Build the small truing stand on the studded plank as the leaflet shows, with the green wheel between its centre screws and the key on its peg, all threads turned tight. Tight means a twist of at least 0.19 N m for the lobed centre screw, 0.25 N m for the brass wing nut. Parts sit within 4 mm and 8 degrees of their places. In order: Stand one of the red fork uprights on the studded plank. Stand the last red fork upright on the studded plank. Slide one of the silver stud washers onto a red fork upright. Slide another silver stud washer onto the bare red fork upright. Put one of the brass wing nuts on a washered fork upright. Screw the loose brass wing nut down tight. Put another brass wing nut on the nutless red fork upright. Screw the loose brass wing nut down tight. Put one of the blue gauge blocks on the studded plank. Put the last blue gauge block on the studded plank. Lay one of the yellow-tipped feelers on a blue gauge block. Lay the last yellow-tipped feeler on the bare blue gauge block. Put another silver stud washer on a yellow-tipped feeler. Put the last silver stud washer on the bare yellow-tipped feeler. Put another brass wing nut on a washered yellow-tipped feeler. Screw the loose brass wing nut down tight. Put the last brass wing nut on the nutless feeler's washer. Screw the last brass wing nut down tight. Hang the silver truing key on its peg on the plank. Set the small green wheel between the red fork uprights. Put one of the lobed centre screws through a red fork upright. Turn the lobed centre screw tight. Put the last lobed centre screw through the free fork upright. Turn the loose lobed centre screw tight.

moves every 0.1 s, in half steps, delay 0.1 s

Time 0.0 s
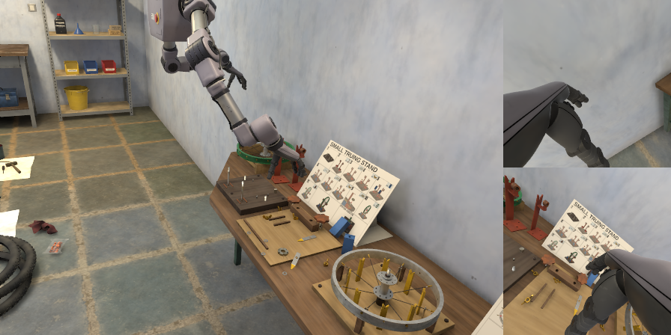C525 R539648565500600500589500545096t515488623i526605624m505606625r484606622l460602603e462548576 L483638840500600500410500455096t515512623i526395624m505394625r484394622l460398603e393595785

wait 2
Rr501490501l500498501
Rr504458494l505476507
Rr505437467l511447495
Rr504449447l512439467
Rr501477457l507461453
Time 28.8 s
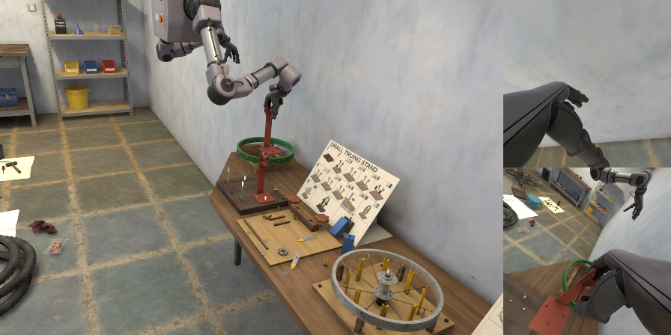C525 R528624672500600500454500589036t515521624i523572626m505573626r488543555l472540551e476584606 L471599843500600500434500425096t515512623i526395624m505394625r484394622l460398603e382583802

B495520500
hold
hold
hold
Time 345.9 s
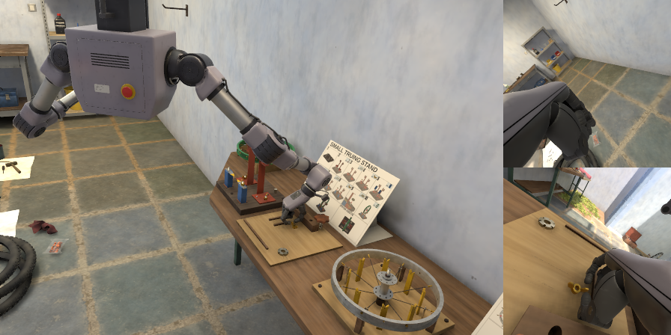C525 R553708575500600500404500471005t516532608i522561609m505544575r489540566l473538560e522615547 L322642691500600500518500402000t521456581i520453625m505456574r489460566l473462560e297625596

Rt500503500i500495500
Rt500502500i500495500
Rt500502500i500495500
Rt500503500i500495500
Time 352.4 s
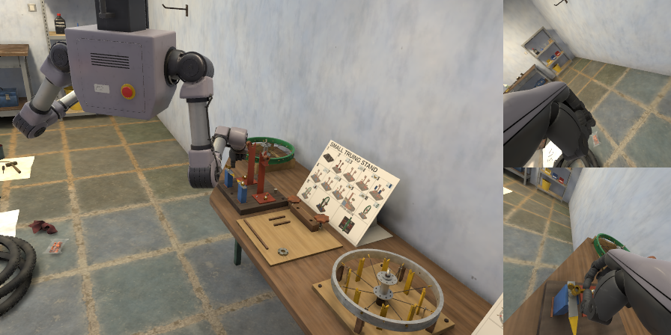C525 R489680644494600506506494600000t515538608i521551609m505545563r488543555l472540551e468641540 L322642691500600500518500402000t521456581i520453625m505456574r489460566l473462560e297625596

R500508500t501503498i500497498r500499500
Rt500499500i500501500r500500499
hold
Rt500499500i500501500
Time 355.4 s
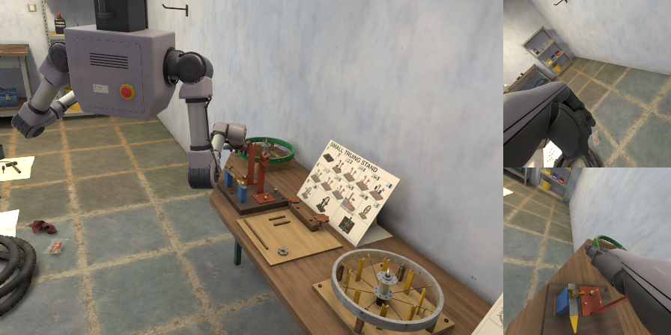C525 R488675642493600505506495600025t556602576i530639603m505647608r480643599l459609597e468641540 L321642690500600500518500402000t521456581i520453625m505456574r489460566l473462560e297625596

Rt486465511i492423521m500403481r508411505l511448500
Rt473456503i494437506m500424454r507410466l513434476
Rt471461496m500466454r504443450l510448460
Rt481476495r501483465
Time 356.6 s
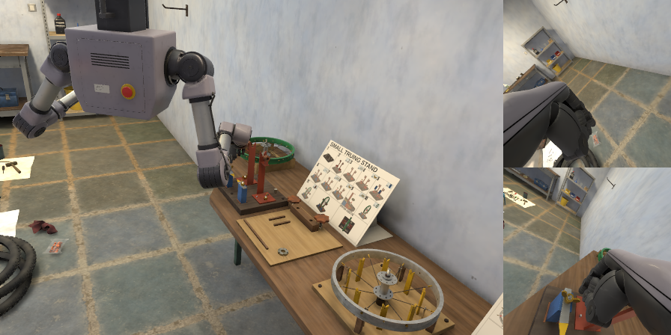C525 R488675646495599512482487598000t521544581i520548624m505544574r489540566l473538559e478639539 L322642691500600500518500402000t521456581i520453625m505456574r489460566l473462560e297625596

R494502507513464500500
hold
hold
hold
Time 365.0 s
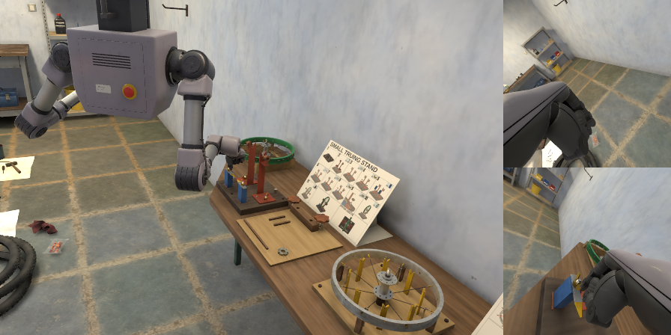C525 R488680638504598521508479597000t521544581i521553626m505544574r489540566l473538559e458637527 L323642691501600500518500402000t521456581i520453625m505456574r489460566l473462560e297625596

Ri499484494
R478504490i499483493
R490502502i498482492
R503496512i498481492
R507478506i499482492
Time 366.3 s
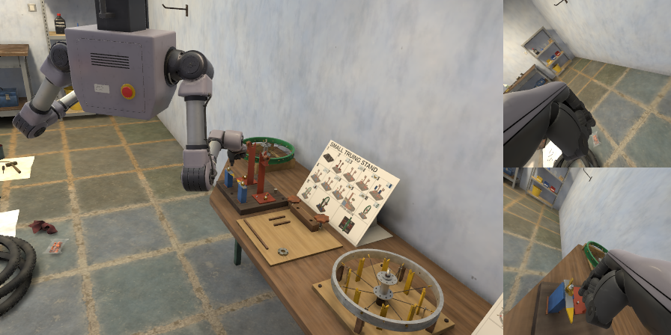C525 R490674638502598521508479598000t521544581i520545624m505544574r489540566l473538559e465637528 L322642691500600500518500402000t521456581i520453625m505456574r489460566l473462560e297625596

Rt496469543i504544504
Rt495451535i505549498
Rt496452515i503535495
hold
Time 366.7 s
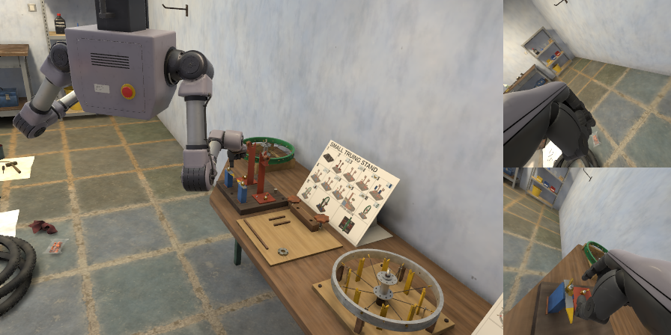C525 R490674638502598521508479598046t516508626i525594628m505544574r489540566l473538559e465637528 L322642691500600500518500402000t521456581i520453625m505456574r489460566l473462560e297625596

Rt500487497
Rt500495499
hold
hold
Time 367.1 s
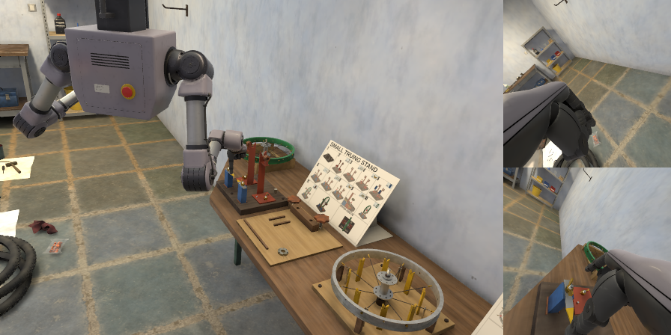C525 R490674638502598521508479598070t515488623i525601626m505544574r489540566l473538559e465637528 L322642691500600500518500402000t521456581i520453625m505456574r489460566l473462560e297625596

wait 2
R500494500 L500494500
R500480500e500482500 L500482500e500482500
R500464500e500464500 L500464500e500464500
R500450500e500452500 L500450500e498452501
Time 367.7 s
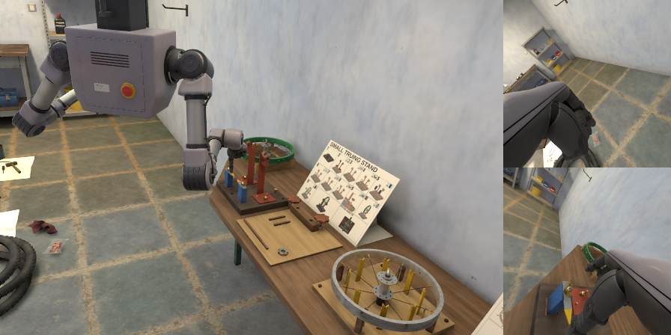C525 R490670638502598521508479597070t515488623i525601626m505544574r489540566l473538559e465634528 L322638691500600500518500402000t521456581i520453625m505456574r489460566l473462560e297621596

R500448500e502454499 L500448500e495450502
R500446500e502454499 L500446500e495450504
R500454500e500456500 L500454500e500454500
R500456500e500456500 L500456500e500456500
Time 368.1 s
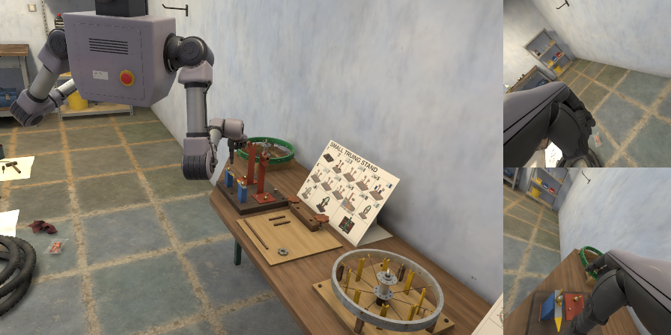C525 R490661638502598521508479597070t515488623i525601626m505544574r489540566l473538559e465627528 L322628691500600500518500402000t521456581i520453625m505456574r489460566l473462560e296613596

R500462500e498456501 L500462500e504460498
R500474500e496462500 L500474500e508468494
hold
R500500500
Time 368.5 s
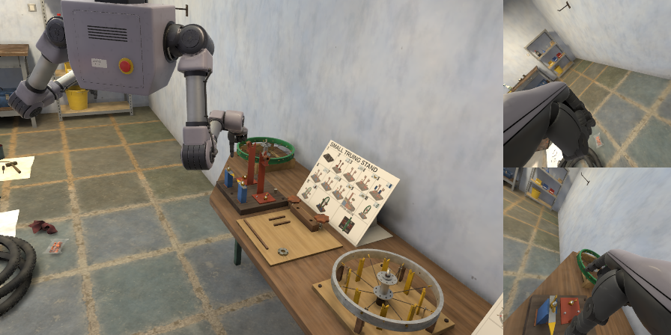C525 R490654638502598520508479598070t515488623i525601626m505544574r489540566l473538559e465617528 L322622691500600500518500402000t521456581i520453625m505456574r489460566l473462560e297604596

hold
hold
hold
hold
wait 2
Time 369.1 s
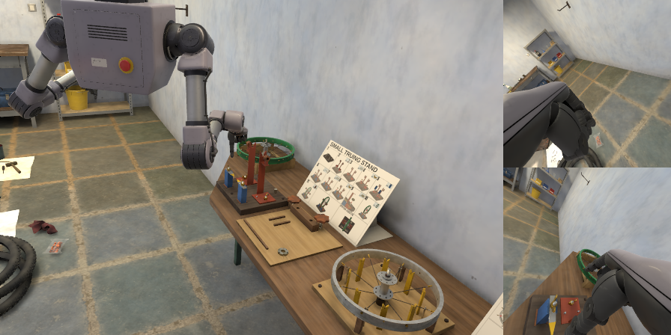C525 R490654639502598521508479598070t515488623i525601626m505544574r489540566l473538559e465617528 L322622691500600500518500402000t521456581i520453625m505456574r489460566l473462560e297605596

hold
R511512475498514501500t500508502i500499500
R522524448498528501500t500511502i500495500
R531536420496542502500t500514501i499493500
R540540409496550500500t500511497i500495498
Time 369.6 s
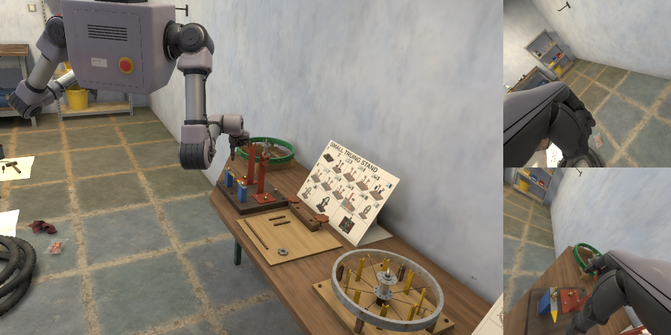C525 R493657632504598519521480596058t515496625i525595627m505544574r489540566l473538559e464615523 L321622691500600500518500402000t521456581i520453625m505456574r489460566l473462560e297605596

R541542407494552501500t500509494i500497498
R542544404495552502500t500509490i500496497
R544544403496554502500t500509487i500493493
R543542406496552502500t500504493i500491489
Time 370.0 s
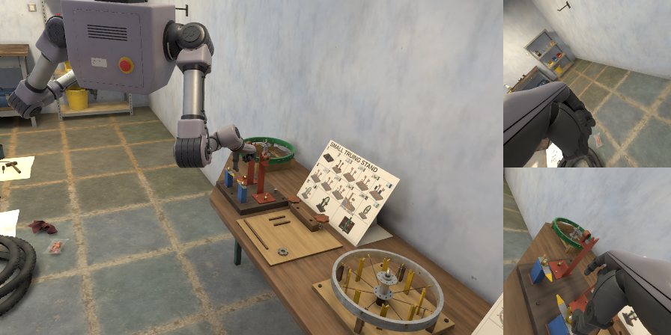C525 R502667610508599513558485580039t516512615i524587623m505544574r489540566l473538559e464605507 L322622691500600500518500402000t521456581i520453625m505456574r489460566l473462560e297605596

R543542406495552502500t500504493i500491486
R546544404495554502500t500503499i500498500
R546544404496554502500t500512496i499491501m500500497r500500498l500500498
R543544406497552503500t500501499i500498497m500499500r500499500l500500501
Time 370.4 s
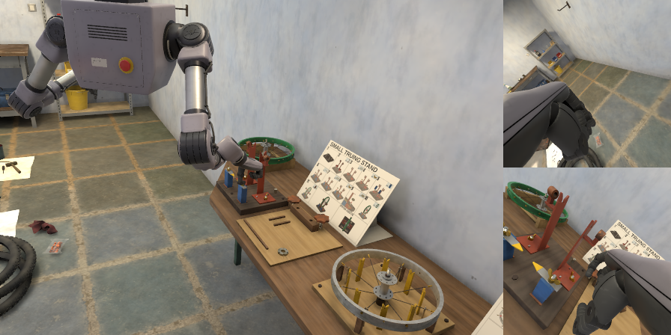C525 R511676590509599507583488554029t516518609i524579617m505544574r489540566l473538559e469599501 L322622691500600500518500402000t521456581i520453625m505456574r489460566l473462560e297605596

R543542406497552503500t500504498i500494494m500500499r500500499l500500499
R544542405497554503500t500495500i501503495m500500502r500500501l500500501
R544542405497554503500
R544544403498554505500m500500501
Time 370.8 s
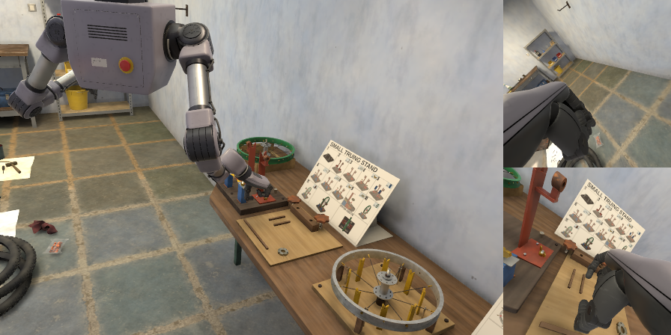C525 R519683573508600503597491524026t516519608i523575610m505543574r489540565l473538559e472596498 L322622691500600500518500402000t521456581i520453625m505456574r489460566l473462560e297605596

R544542405498552505500
R544542405498552505500
R544542405498552505500
R544544403500554504500
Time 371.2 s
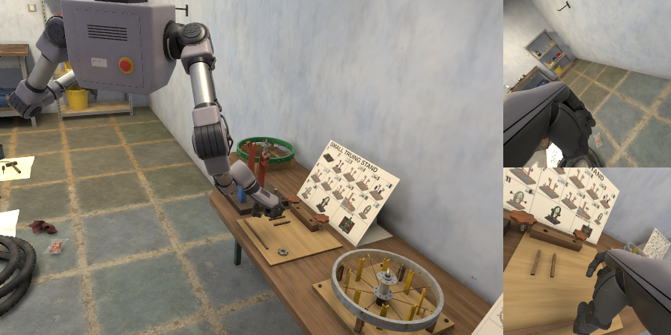C525 R529693551504600500599496484029t516516608i524577610m505543574r489540566l473538559e480593498 L322622691500600500518500402000t521456581i520453625m505456574r489460566l473462560e297605596

R544542403500554504500
R542540408500550504500
R538536419500544504500
R531528433502536504500
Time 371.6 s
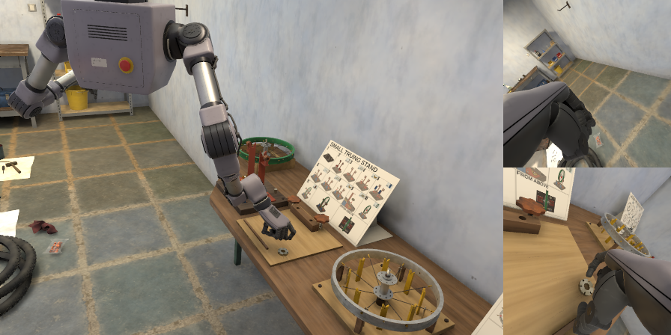C525 R537702532501600500587499450029t516516608i524577610m505543574r489540566l473538559e485593499 L322622691500600500518500402000t521456581i520453625m505456574r489460566l473462560e297605596

R519516460501522502500
hold
hold
hold
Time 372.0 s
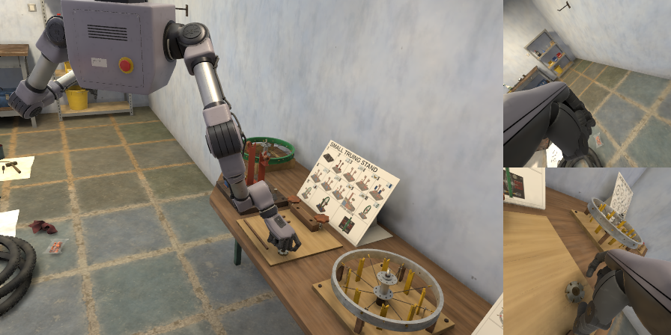C525 R540704527500600501581501442029t516516608i524577610m505543574r489540566l473538559e487593500 L321622691500600500518500402000t521456581i520453625m505456574r489460566l473462560e297605596

R502516505
R505532511
R503536512
R502524505
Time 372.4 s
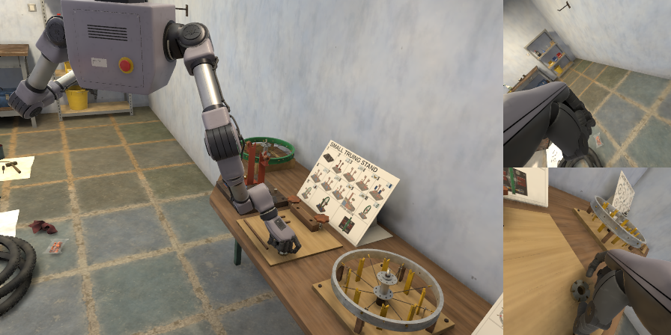C525 R541708529500600500582501442029t516516608i524577610m505543574r489540566l473538559e486597504 L321622691500600500518500402000t521456581i520453625m505456574r489460566l473462560e297605596

R502514499
R499510498
hold
R498502501
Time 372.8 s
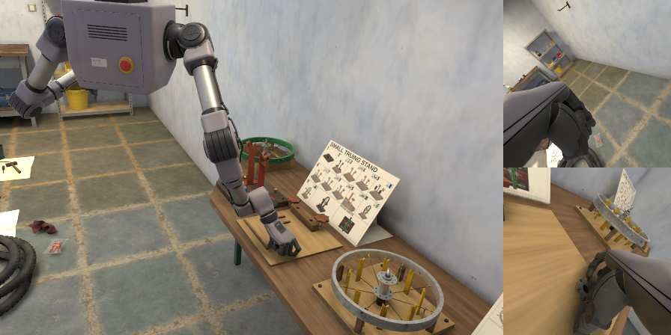C525 R541710529500600500582500442029t516516608i524577609m505543574r489540566l473538559e485599506 L322622691500600500518500402000t521456581i520453625m505456574r489460566l473462560e297605596

hold
Rt500505500i500497500
Rt500507500i499493500
Ri499490500
Ri500496500
Rt500498500i500501500
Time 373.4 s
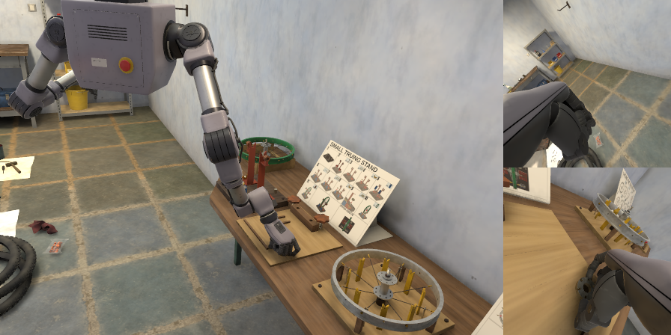C525 R541710529500600500582500442021t516522608i523572609m505543574r489540566l473538559e485599506 L322622691500600500518500402000t521456581i520453625m505456574r489460566l473462560e297605596

Rt500501499i500499499m500500499r500500499l500500499
Rt501503499i500496499m500500497r500500497l500500497
Rt501505499i500494499
R500496500m500500497r500500497
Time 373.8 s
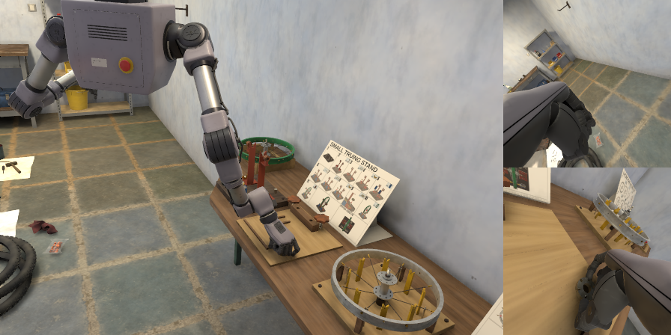C525 R541711529500600500582500442021t516521608i523571609m505543573r489540565l473538558e485599506 L322622691500600500518500402000t521456581i520453625m505456574r489460566l473462560e297605596

R500490500t500507499i499494499m500500497r500500497l500500498
R500476500m500500497l500500498
R502462499m500500497r500500497l500500498
R502464499i499493498m500500497r500501497l500501498
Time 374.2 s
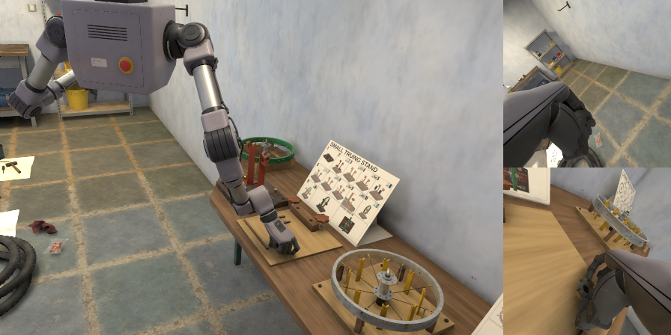C525 R541708529500600500582500442020t515522608i523570609m505544569r489540561l473538555e485597504 L321622691500600500518500402000t521456581i520453625m505456574r489460566l473462560e297605596

R502480499
Rm500500497r500501498l500501498
hold
Rm500500497r500501498l500501498
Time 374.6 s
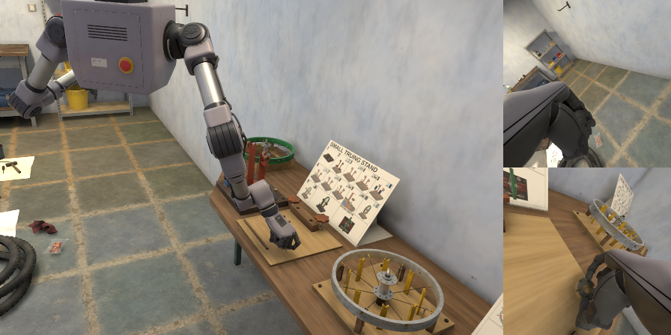C525 R541704529500600500582500442019t515522608i523570610m505544565r488541558l473539553e488593501 L321622691500600500518500402000t521456581i520453625m505456574r489460566l473462560e297605596

R499500516500490500500
R500498544500470500500
R499496569500454500500t502507498m500501499r500501499l500501499
R500494581500444500500
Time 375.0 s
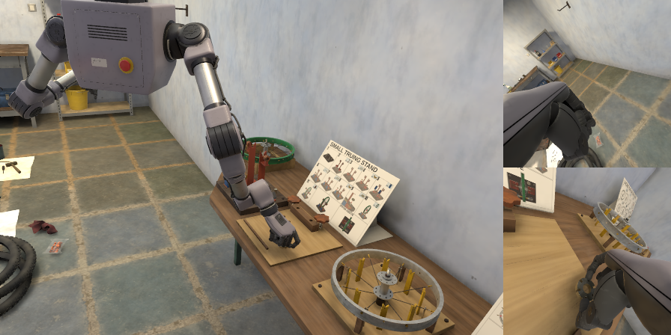C525 R541703534500600500589500454019t515522608i523570610m505544563r488542556l472540551e487594502 L321622691500600500518500402000t521456581i520453625m505456574r489460566l473462560e297605596

R499496584500442500500
R500496586500442500500
R498494587502442499500
R500494586502440499500
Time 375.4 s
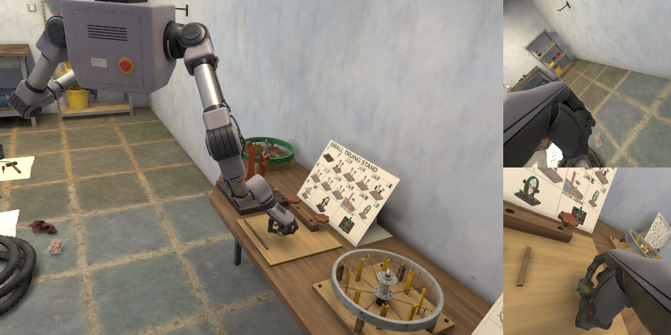C525 R541702552500600499600500493020t515523608i523570610m505545562r488543555l472540551e487597504 L321622691500600500518500402000t521456581i520453625m505456574r489460566l473462560e297605596

R500494586501440502500
R500494586501442502500
R501494588503442501500
R501494588502440499500
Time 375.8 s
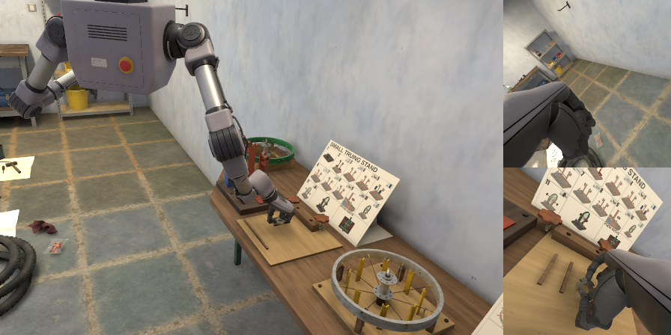C525 R540701570500600499594501534020t515523608i523570610m505545562r488543555l472540551e490599508 L322622691500600500518500402000t521456581i520453625m505456574r489460566l473462560e297605596

R500494586500442500500
R500494586501442502500
R499494584501442502500
R501492583500442500500
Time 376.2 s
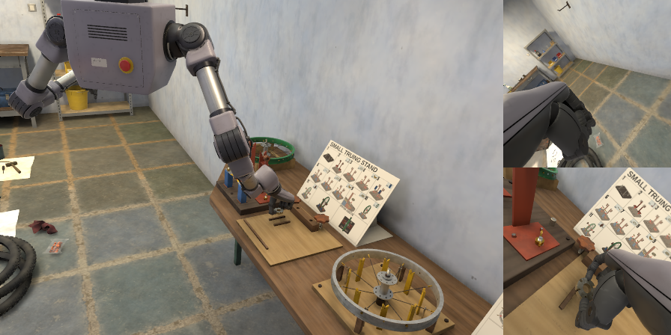C525 R540700587499600499572501569020t515523608i523570610m505545562r488543555l472540551e493602515 L321622691500600500518500402000t521456581i520453625m505456574r489460566l473462560e297605596

R500492586500442500500
R500494586500442500500
R500496581500442500500
R499494584500440500500
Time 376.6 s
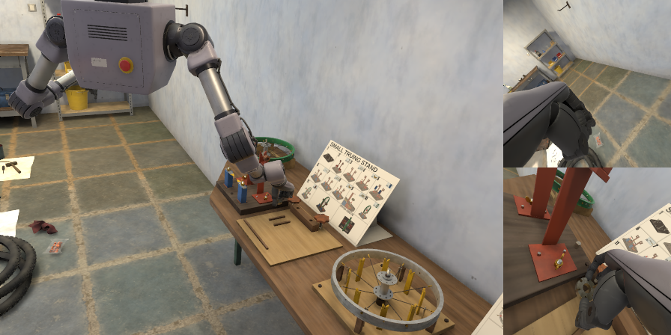C525 R540699604500600499539501592020t515523608i523570610m505545562r488543555l472540551e499606526 L321622691500600500518500402000t521456581i520453625m505456574r489460566l473462560e297605596

R498494587500440500500
R499492589500440500500
R499494584498442501500
R500494577498444501500
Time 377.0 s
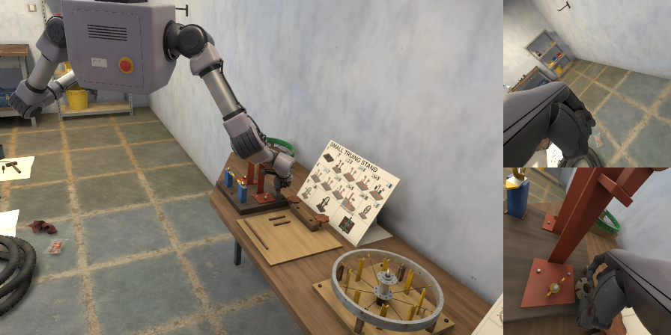C525 R540698622501600500499500600020t515523608i523570610m505545562r488543555l472540551e505608542 L321622691500600500518500402000t521456581i520453625m505456574r489460566l473462560e297605596

R499496564501454502500
R499504536501474502500
R497512508
hold
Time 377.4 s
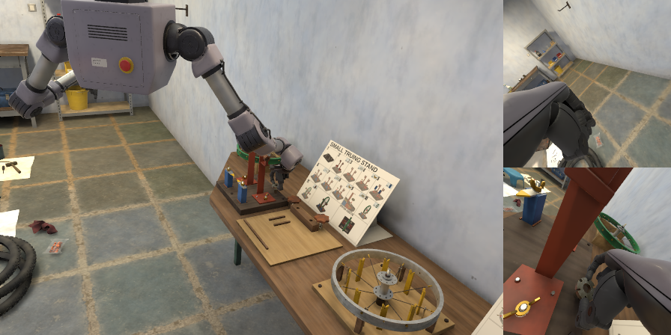C525 R540698633500600500473500596020t515523608i523570610m505545562r488543555l472540551e507609554 L322622691500600500518500402000t521456581i520453625m505456574r489460566l473462560e297605596

hold
hold
hold
R502504499
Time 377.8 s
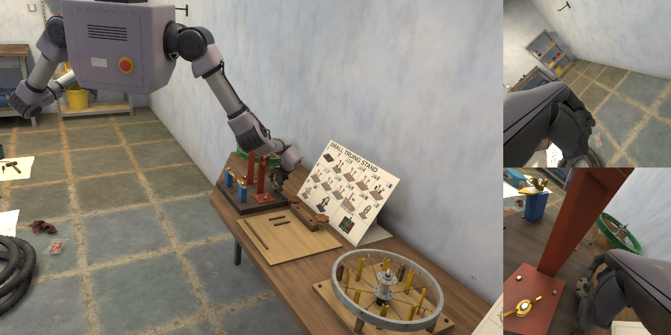C525 R540699632500600500473500596020t515523608i523570610m505545562r488543555l472540551e507609555 L322622691500600500518500402000t521456581i520453625m505456574r489460566l473462560e297605596

R504508500
R504508500
hold
hold
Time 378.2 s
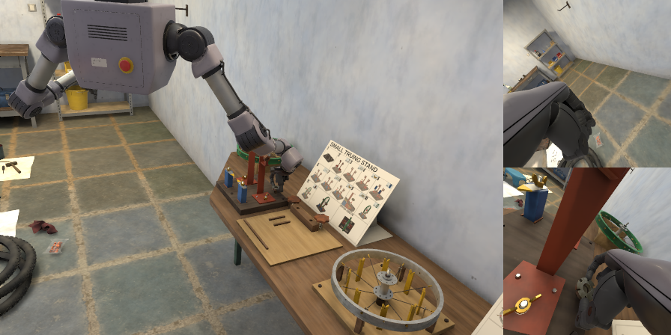C525 R540700633500600500473500596020t515523608i523570610m505545562r488543555l472540551e507609556 L321622691500600500518500402000t521456581i520453625m505456574r489460566l473462560e297605596

R500504500
hold
R500506500t501506499i500493497
R499510498
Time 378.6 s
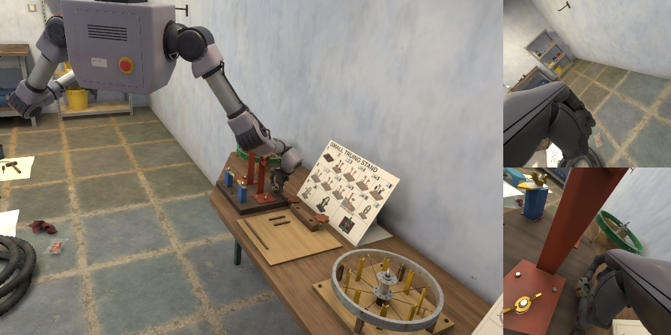C525 R540701632500600500473500596020t515523608i523570610m505545562r488543555l472540551e506609557 L321622691500600500518500402000t521456581i520453625m505456574r489460566l473462560e297605596

R500516500
R500518500
R500518500
R500512500
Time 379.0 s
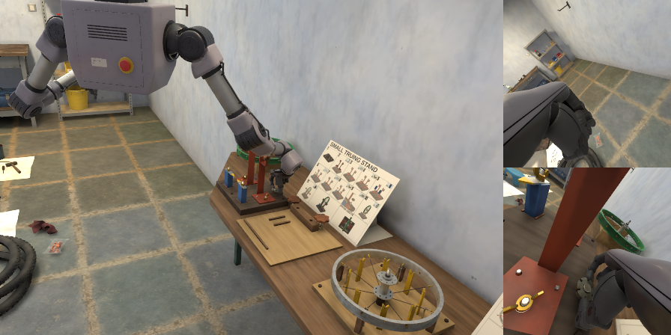C525 R540704632500600500473500596020t516522609i523570609m505545562r488543555l472540551e506610559 L321622691500600500518500402000t521456581i520453625m505456574r489460566l473462560e297605596

hold
hold
Rt500505499i499495498
Rt500502500i500498500
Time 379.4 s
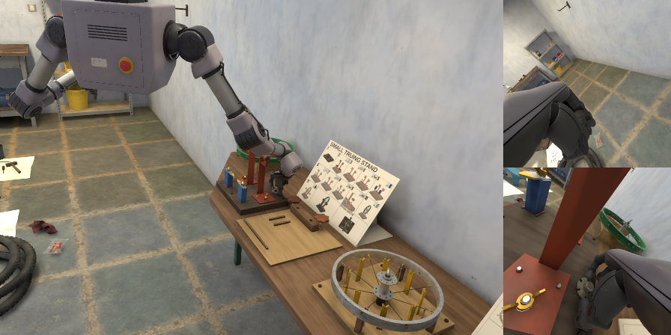C525 R540705632500600500473500596020t515522609i523570609m505545562r488543555l472540551e505610561 L321622691500600500518500402000t521456581i520453625m505456574r489460566l473462560e297605596

Rt500499500i500501500
hold
Rt500499500
Rt500499500i500501500
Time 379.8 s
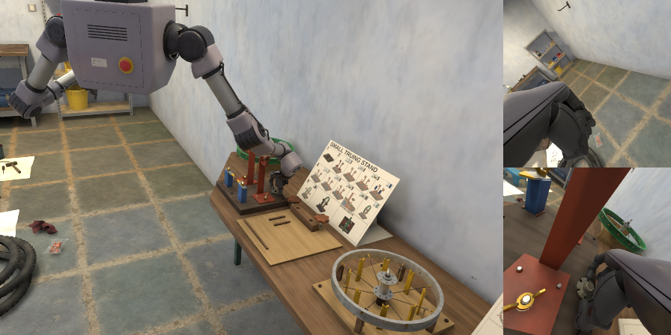C525 R540705632500600500473500596022t515521609i523571610m505545562r488543555l472540551e505610561 L321622691500600500518500402000t521456581i520453625m505456574r489460566l473462560e297605596

Rt500497500i500503500
Rt500494500i500506500m500499503r500499503l500499502
Rt500496500i500504500m500499507r500499505l501498505
Rm500499509r500499505l501497506
R500498500r500499505l500498505
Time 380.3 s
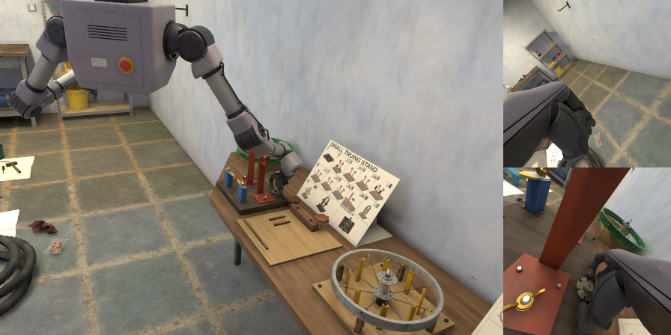C525 R540705632500600500473500596029t515516609i524576610m505543567r488542559l473539554e505610561 L322622691500600500518500402000t521456581i520453625m505456574r489460566l473462560e297605596

R502490499m500500505r500499505l500500504
R502480499r500499505l500500503
R500470500r500499503
R498466501
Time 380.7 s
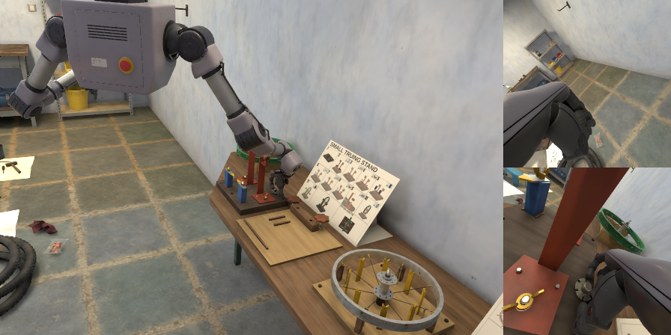C525 R541703632500600500473500596029t515516609i524576610m505543573r489541564l473538559e506610559 L322622691500600500518500402000t521456581i520453625m505456574r489460566l473462560e297605596

R500476500
hold
hold
R498500501
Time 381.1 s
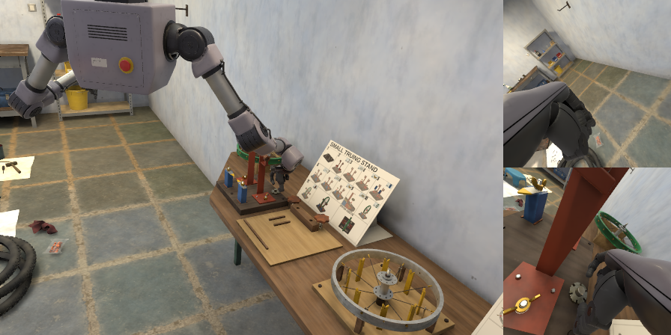C525 R541698632500600500473500596029t515516609i524576610m505543574r489540566l473537559e507609555 L322622691500600500518500402000t521456581i520453625m505456574r489460566l473462560e297605596

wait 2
Rt500499503i500503505m500500505
Rt500492511i501512513m500502521
Rt500482514i502522514m500523542
Rt500475510i502521509m500555544
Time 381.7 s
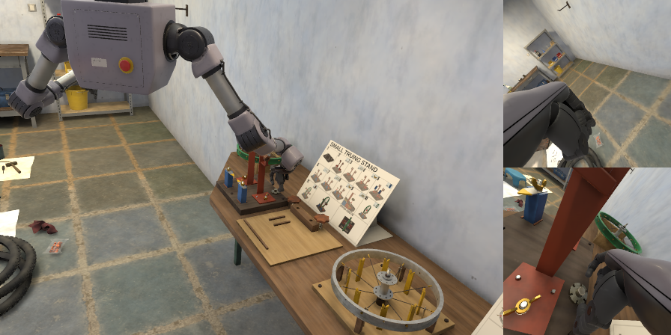C525 R540698632500600500473500596033t515514613i524581616m505543581r489540566l473537559e507609555 L322622691500600500518500402000t521456581i520453625m505456574r489460566l473462560e297605596

Ri501516502m500554529
Rm500537509
Rt500496499m500518500
hold
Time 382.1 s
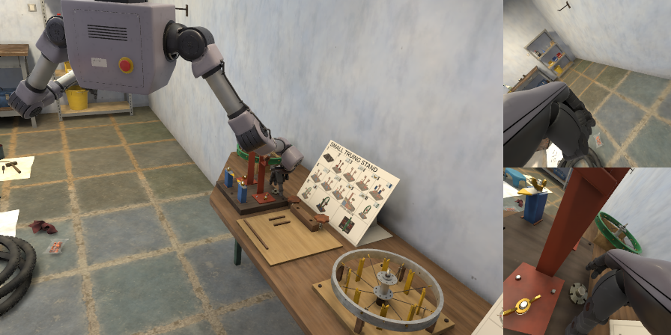C525 R540698632500600500473500596096t515489623i526605625m505600626r489540566l473537559e507609555 L322622691500600500518500402000t521456581i520453625m505456574r489460566l473462560e297605596

Rt500499500
hold
hold
hold
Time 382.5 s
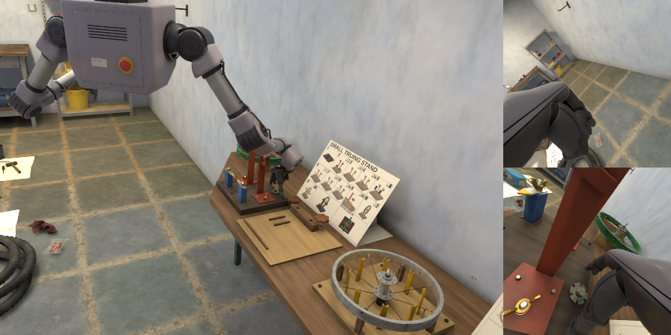C525 R540698632500600500473500596096t515487623i526604625m505606625r489540566l473537559e507609555 L322622691500600500518500402000t521456581i520453625m505456574r489460566l473462560e297605596

R502478499t500502500i500498500m500498500
R502452499t500505501i499495500m500494500
R502428499t500508501i499492500m500491500
R500420500t500509501i499491499m500490500
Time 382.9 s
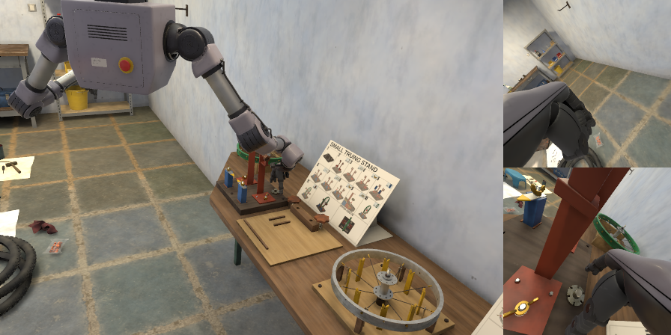C525 R541692632500600500473500596095t515491624i525599626m505602625r489540566l473537559e510606549 L322622691500600500518500402000t521456581i520453625m505456574r489460566l473462560e297605596

R500422500t500510500i499491499m500490500
R500438500t500511500i499491500m500489500
R498464501t500511500i499490500m500489500
Rt500511500i499489500m500489500
